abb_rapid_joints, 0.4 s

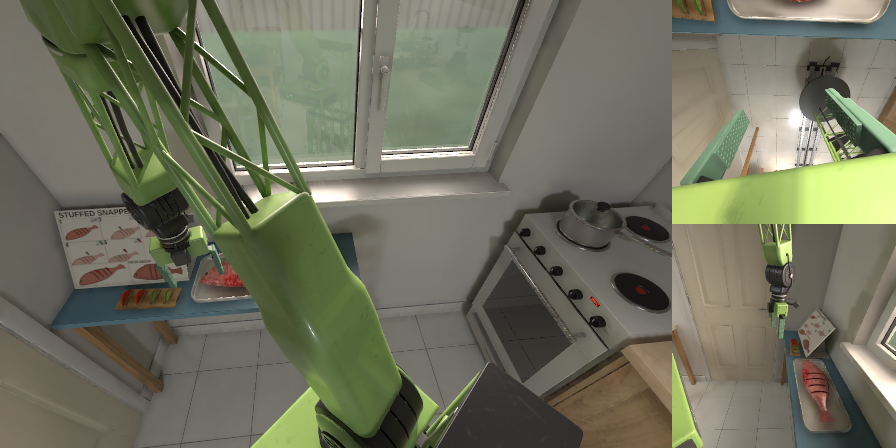R joints -8 25 137 -1 18 31, 573 70 333, -1 0 -100, -39 -92 1, 104. Torso joints 816. Camera -1 137 942, 52 -51 -68, -71 -71 0
MoveAbsJ [-7.8,25.3,137.2,-0.6,17.9,31.4], vmax, fine, tool0;
g_MoveTo 104.0;
Set_torso [815.6];

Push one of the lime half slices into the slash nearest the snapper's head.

MoveAbsJ [-10.8,33.7,130.1,1.2,16.3,37.9], vmax, fine, tool0;
